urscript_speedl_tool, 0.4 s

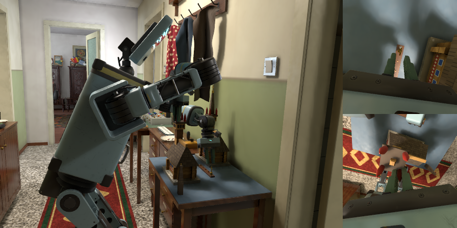R 34 223 1258, 0 100 0, 73 0 -68, 11. L 216 443 1267, 10 94 -32, -96 0 -29, 20. Base. Camera 517, 0 16 99, 100 -3 0

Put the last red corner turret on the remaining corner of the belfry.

speedl(in_tool([0.000, 0.000, 0.003, 0.00, 0.00, 0.00]), a=5) # right
rq_move(199) # right
speedl(in_tool([0.000, 0.000, 0.000, 0.00, 0.00, 0.00]), a=5) # left
rq_move(208) # left
set_base([0.000, 0.000, 0.000])
